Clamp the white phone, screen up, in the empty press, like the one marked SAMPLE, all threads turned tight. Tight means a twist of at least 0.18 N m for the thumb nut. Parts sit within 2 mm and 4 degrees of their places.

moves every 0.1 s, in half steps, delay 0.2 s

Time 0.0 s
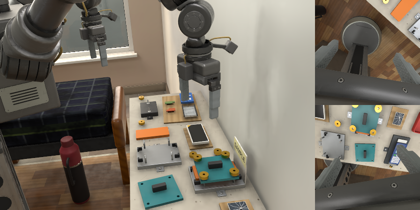C525 R519583418500600500548500413110e477487378 L441576508500600500549500413110e417477560

hold
B500500496
B500500484
B500500468
R499500496 B500500452
B500500441
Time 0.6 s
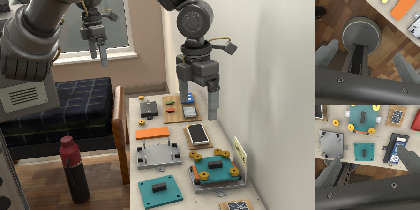C525 R517583414500600500546500411110e476487377 L442576507500600500546500411110e418477559

B500500432
R498500498 L498500498 B500500426
B500500424
B500500427
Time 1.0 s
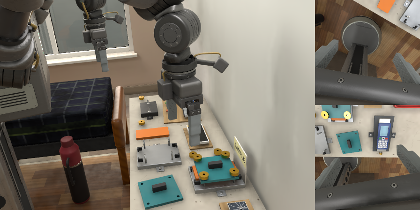C525 R505583389500600500530500405110e459487361 L447576493500600500530500405110e431477551

B500500434
B500500443
B500500457
R501498504 B500500472
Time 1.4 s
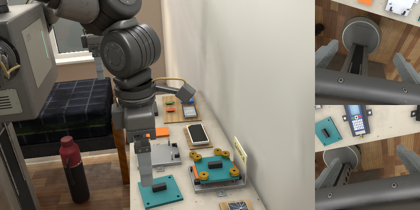C525 R485583363500600500510500401110e434487345 L449576477500600500510500401110e446477536

L501500504
R503498505 L501500504
hold
hold
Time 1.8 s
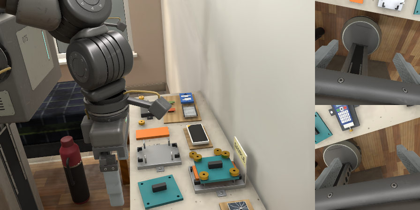C525 R477583356500600500503500400110e422487340 L449576471500600500503500400110e452477529

hold
hold
L524516502500486500460
L552536505500468500460
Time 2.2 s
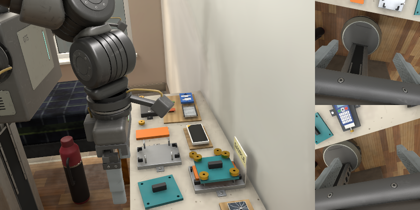C525 R478583356500600500503500400110e423487340 L449576472500600500503500400110e452477529

L584556509500450500460
L600566508500440500467
L610574510500434500500
L610576510500432498500
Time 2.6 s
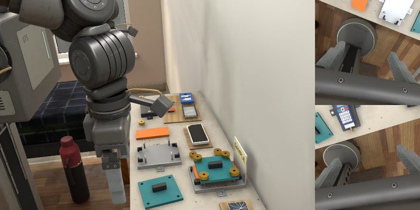C525 R478583356500600500503500400110e422487340 L460583473500600500526500404079e457482529

L610574510500434498500
L612574510500432498500
L612576510500432498500
L612576510498432498500
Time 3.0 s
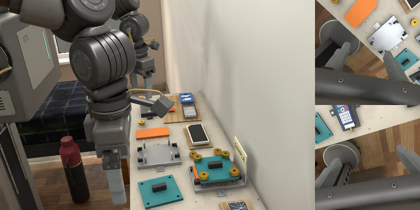C525 R478583356500600500503500400110e422487340 L482598474499600500566501425067e467497528

L612574508498434498500
L612574508500432498500
L610574508500432498500
L602570506500436498500
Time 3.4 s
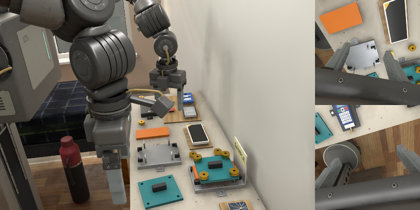C525 R478583356500600500503500400110e422487340 L504613476499600500592501462067e474513525

L582562507500446498500
L554548504498458498500
L528528501498474498500
hold
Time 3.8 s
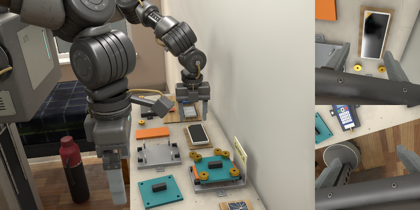C525 R478583356500600500503500400110e422487340 L522626478499600501600501501067e477531516

hold
hold
hold
L501518506
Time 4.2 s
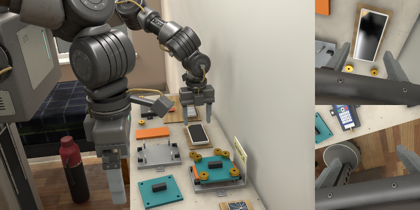C525 R478583356500600500503500400110e423487340 L524628478500600500600500509067e477536514

L500536510e505532507
L500550510e504544503
L499550506e502548500
L500542502e499538496
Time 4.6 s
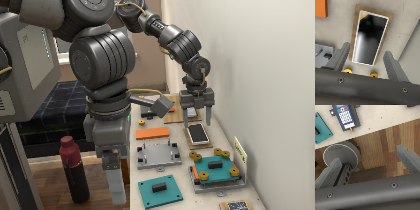C525 R478583356500600500503500400110e423487340 L524633479500600500600500509067e477538514

L500532500e501530494
L500516500e501516496
hold
hold
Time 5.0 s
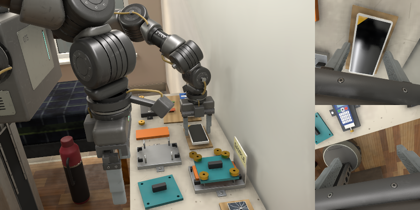C525 R478583356500600500503500400110e423487340 L524640479500600500600500509067e477546514

hold
hold
L500500500500498498460
L500500500500500500460
L498500500500500500460
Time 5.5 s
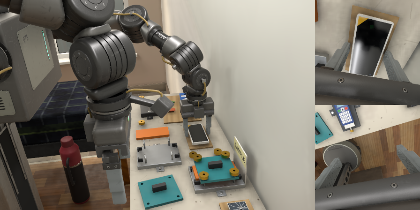C525 R478583356500600500503500400110e423487340 L524641479500600500600500509067e477547514

L498500500500500500460
L500500500500500500490
L500500500500500500490
L500482500500500500490
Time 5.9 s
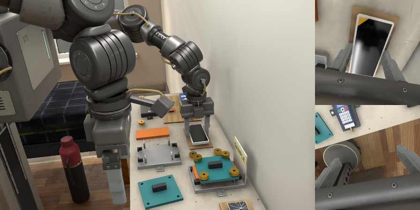C525 R478583356500600500503500400110e423487340 L524641479500600500600500509057e477547514

L500452500
L485428491500480500500
L458426472500448500500
L430446451502414500500
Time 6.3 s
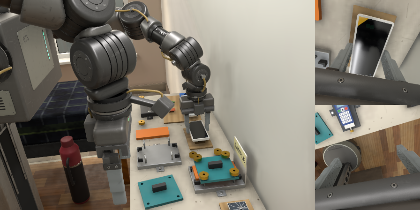C525 R478583356500600500503500400110e423487340 L524635479500600500600500510057e478544515

L412472437500392500500
L403492429500378502500
L403500429500374502500
L405506430500376502500e494524468
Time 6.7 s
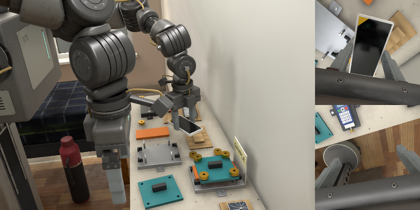C525 R478583356500600500503500400110e423487340 L510626469501600500577499563057e478538518

L408516434500382500500e491504462
L428532450500408500500e487488459
L456548472500446500500e490496468
L485544491500478502500e497502483
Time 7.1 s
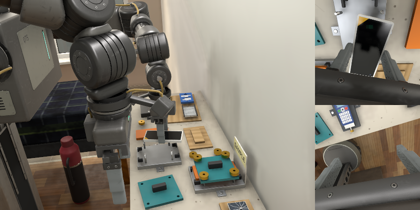C525 R478583356500600500503500400110e423487340 L492628456500600500507500600057e477543513

Le501508496
L502506502
hold
hold
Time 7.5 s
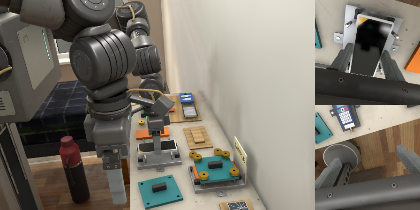C525 R478583356500600500503500400110e422487340 L489636454499600500491500600057e476543508

hold
hold
L502506500
L500514498
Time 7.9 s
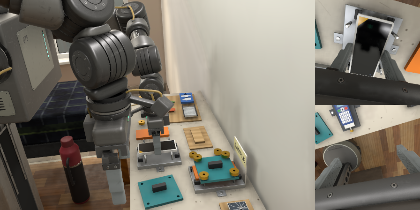C525 R478583356500600500503500400110e422487340 L489635454499600500491500600057e476543509

L500518498
L500516500
L500516502
L500516500
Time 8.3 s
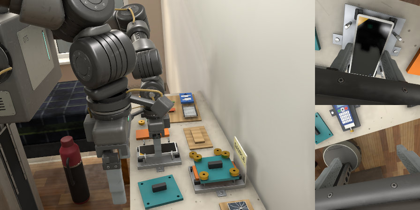C525 R478583356500600500503500400110e422487340 L489638454500600500491500600057e476544508

L500510500
hold
hold
L500500500500500500510
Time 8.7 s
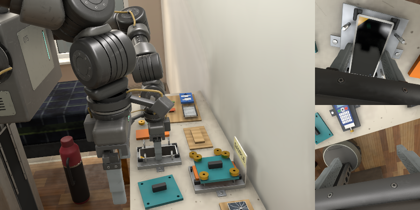C525 R478583356500600500503500400110e422487340 L489641454499600500491500600057e476546507

L500500500500500500508
hold
hold
L500494502
L500470502
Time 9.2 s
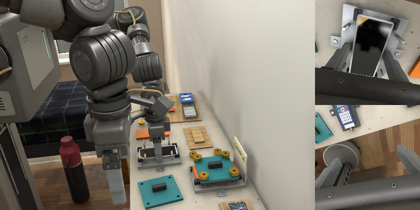C525 R478583356500600500503500400110e422487340 L489641454499600500491500600065e476546507

L499444508
L494428533500496498500e511438543
L488432567500490500500e515430574
L483456603500486500500e518448603
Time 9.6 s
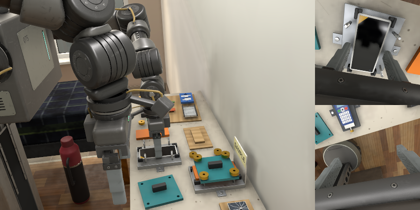C525 R478583356500600500503500400110e422487340 L489634455500600500491500600065e477540511

L478482622500484502500e516472623
L476498632500482502500
L478500634500482500500
L476502632500482500500
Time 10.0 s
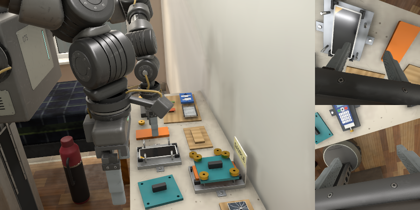C525 R478583356500600500503500400110e423487340 L486626471500600500484500599065e479533527

L476502632502484500500
L476500630502482502500
L476500632502482502500e469494626
L476500634500482500500e457494624
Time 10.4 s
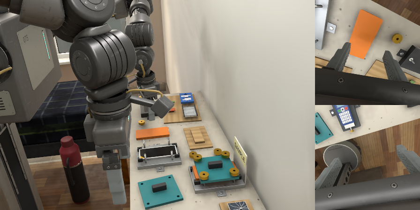C525 R478583356500600500503500400110e422487340 L482626497501600500472500596065e479533552

L476500630500484500500e449494623
L476500630500482500500
L478498632500482500500
L476502632502482500500
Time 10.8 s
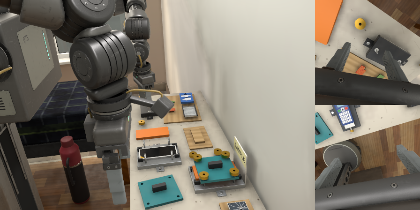C525 R478583356500600500503500400110e423487340 L477627523500600500461500592065e471532577

L476500630502484500500
L477500628502484500500e407502599
L478500622500484502500e402502592
L482506596500484500500
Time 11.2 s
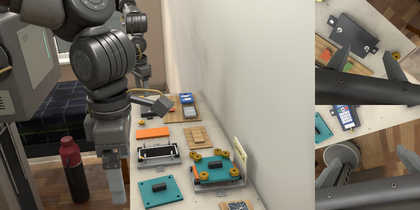C525 R478583356500600500503500400110e423487340 L473626548500600500450500587065e456533601

L488512567500488500500
L496512534502494500500
hold
hold
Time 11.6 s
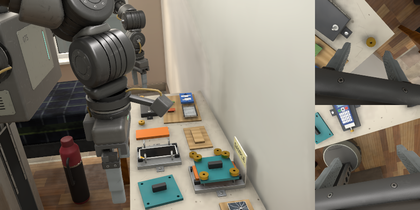C525 R478583357500600500503500400110e422487340 L469628568500600499441501581065e440535615

hold
hold
hold
R500500498
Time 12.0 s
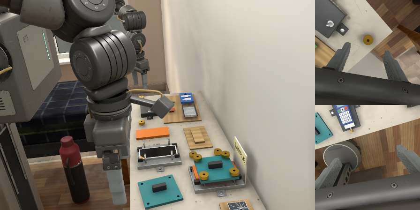C525 R478583356500600500503500400110e423487340 L470628569500600500441500581065e439535616

R499500496502500498500 L500500500
R496500491505498495500
R494500489509498494500
R492502486512496492500
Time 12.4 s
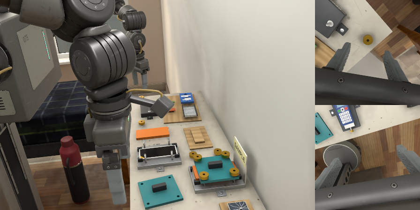C525 R478583356500600500503500400110e422487340 L470628570500600500441500581065e439535616

R493502484512496492500
R491508484514494490500
R490510486516494489500
R490516488519492485500
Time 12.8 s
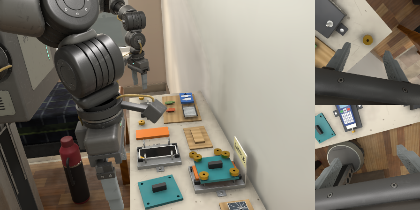C525 R477583354505600507506507400110e416491334 L469628570500600500441500581065e439535616

R489522492521492486500
R492530499523490484500
R495536507525488484500
R501544518528486483500e465598459 L500500500
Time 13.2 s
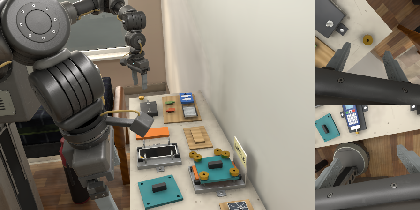C525 R475586351514597520512519402110e405502325 L469628570500600500441500581065e439535616

R506550534530482483500e475614461
R513552549530480481500e491624470
R520552567530476479500e506628481
R529548589531470477500e523634488
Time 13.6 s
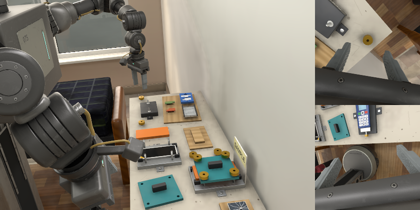C525 R475594354522589539524534409110e398521317 L469628569500600500441500581065e439535616

R537542610531464475500e541630499
R544534628531460473500
R546520647530456469500e581614525
R544508662526452466500e595602538
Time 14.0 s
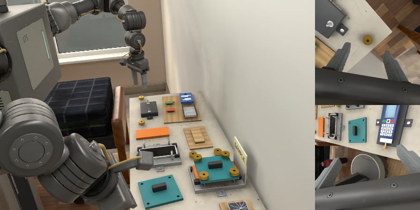C525 R481605374524573564550547428110e405552315 L469628569500600500441500581065e439535616

R541490676523448464500e612588553
R535476687521442461500e630570568
R524464689517440460500e636546580
R512456693514438456500e642522591
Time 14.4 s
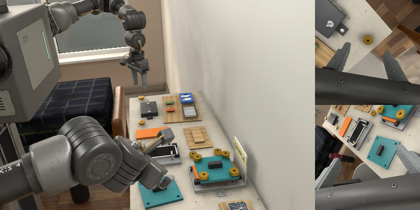C525 R489606401515558580577544454110e420567321 L469628569500600500441500581065e439535616

R496450688508438455500e640498601
R479446681505436452500e638474611
R465448670501434451500e629452617
R455456658496434453500e616434623
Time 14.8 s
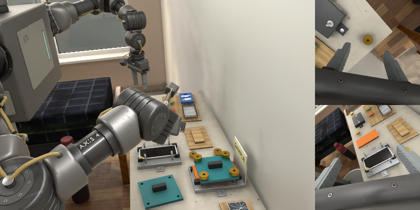C525 R492598439494548587598520495110e448573338 L469628569500600500441500581065e439535616

R445464645493434452500e606414631
R441476623489436451500e586404630
R438486605485438450500e570394631
R440498585480442454500e549390631
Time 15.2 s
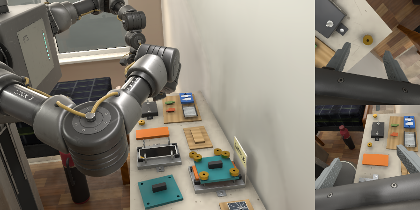C525 R483589474471557577589486544110e476556368 L469628570500600500441500580065e439535616

R448508564478446455500e532390624
R457516547475448457500e517388621
R468520533475450457500e502388614
R476522520473454458500e490394612
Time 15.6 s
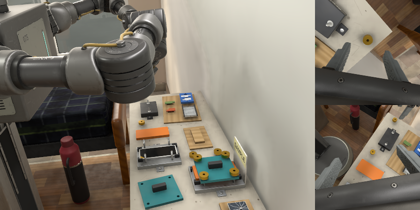C525 R473589489465574558562472574110e483540387 L469628570500600500441500581065e439535616

R486522510472460462500e481408602
R496520501474464465500e475418593
R505518495475468469500e468424584
R510514490477472471500e466434575
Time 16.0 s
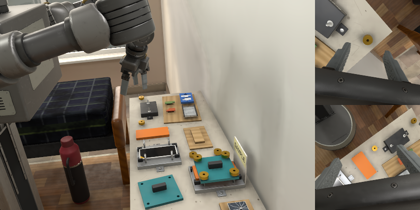C525 R468593493474591532527475593110e482520409 L469628570500600500441500581065e439535616

R512510488476476473500e465444567
R514506488480478478500e469456557
R514504488483482481500e471462548
R514502488486486485500e475470536
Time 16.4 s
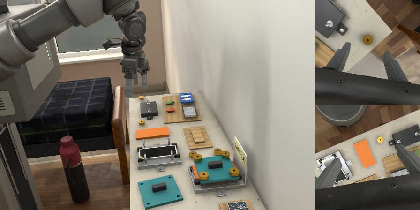C525 R469596492488598513504488599110e476507424 L469628570500600500441500581065e439535616

R510502490490492488500e480478529
R507500493493494493500
R505500497
R502500498498498498500
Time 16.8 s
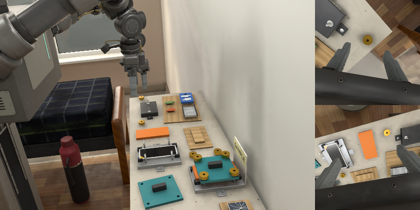C525 R472597490498600502493498600110e471501432 L469628570500600500441500581065e439535616

hold
hold
R510526500500502500460
R522554502500502500460
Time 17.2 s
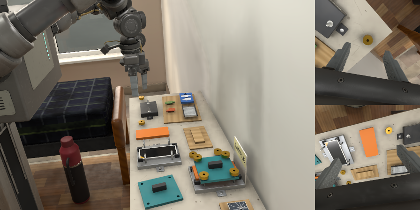C525 R472597490500600500491500600110e470500433 L469628570500600500441500581065e439535616

R536588503500500502460
R544604504500500500470
R546614502500500500500
R542610504
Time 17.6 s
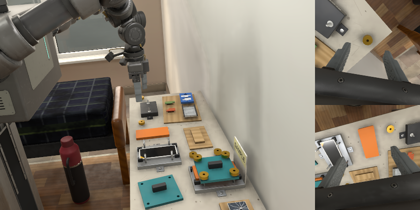C525 R476606490500600500492500600082e473507435 L469628569500600500441500581065e439535616

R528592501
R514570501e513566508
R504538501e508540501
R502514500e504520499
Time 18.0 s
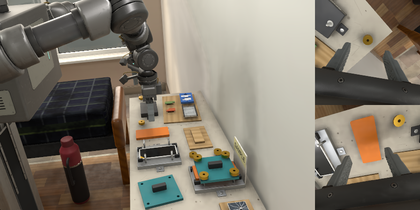C525 R484627490499600500492500600066e477523439 L469628570500600500441500581065e439535616

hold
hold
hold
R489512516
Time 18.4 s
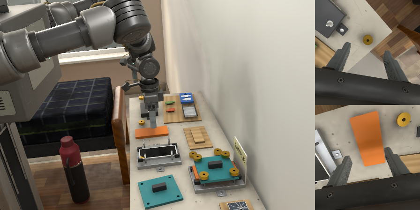C525 R485632491500600500492500600066e478529439 L469628570500600500441500581065e439535616

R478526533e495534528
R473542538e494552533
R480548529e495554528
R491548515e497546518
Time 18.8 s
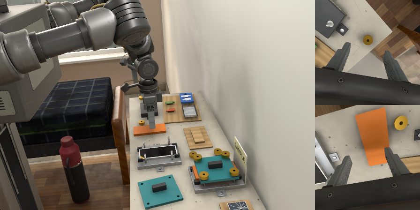C525 R483634493500600500492500600066e478531442 L469628569500600500441500581065e439535616

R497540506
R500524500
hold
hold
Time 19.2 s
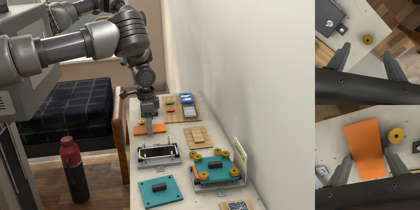C525 R481643497500600500492500600066e477541446 L469628570500600500441500581065e439535616

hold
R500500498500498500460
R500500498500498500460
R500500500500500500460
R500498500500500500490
